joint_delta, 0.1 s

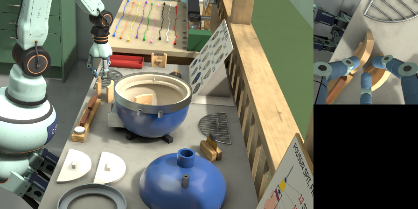R joints -38 -7 140 -11 39 44, 204 168 99, 0 0 -100, 100 3 0, 22, tips 0 -19 147, 17 10 147, -16 10 146. Torso joints 160. Base. Camera 482 -1634 901, -1 89 -46, 100 5 6

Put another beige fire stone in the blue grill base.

R502505503500491498501t500499500i500500500m499500501 B500500500
